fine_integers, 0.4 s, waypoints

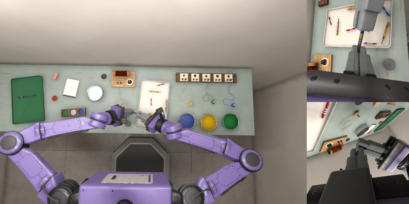R 401 -30 141, 37 78 -51, -69 59 42, 4. L 420 23 117, 27 -60 -75, -89 14 -43, 6. Base. Camera 341 -89 1169, 13 -1 -99, 2 -100 1
40081,-2967,14090,-6945,21479,9433,436,42023,2274,11741,16697,-22568,10298,558,0,0,0

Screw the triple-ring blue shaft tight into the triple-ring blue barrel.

40067,-2978,14153,5325,24790,14157,24,42000,2263,11736,16691,-22563,10302,0,1,-1,2
